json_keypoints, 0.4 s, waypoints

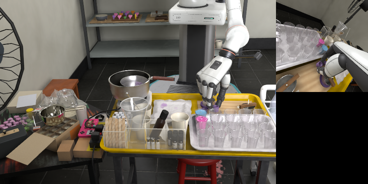R 673 199 54, 0 1 -100, 81 -58 0, 7, tips 21 46 177, 22 87 178, 9 62 92, -14 58 82, -30 59 74. Base. Camera 1780 273 661, -84 -31 -44, -32 95 -5
{"arm": {"points": [672.3, 197.4, 173.6, 661.6, 206.7, 53.6, 683.8, 190.7, 53.5], "thumb": [21.1, 45.8, 176.6], "index": [21.8, 87.3, 178.1], "middle": [9.4, 61.7, 92.3], "ring": [-14.0, 58.2, 82.0], "little": [-30.4, 58.5, 74.2]}, "base": [0.0, 0.0, 0.000]}

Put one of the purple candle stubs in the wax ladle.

{"arm": {"points": [670.6, 197.0, 256.9, 663.9, 203.7, 136.8, 680.2, 192.1, 137.0], "thumb": [22.1, 56.6, 173.8], "index": [22.8, 78.1, 175.4], "middle": [9.5, 64.0, 89.1], "ring": [-14.5, 59.7, 79.8], "little": [-30.2, 59.0, 72.6]}, "base": [0.0, -0.1, 0.000]}
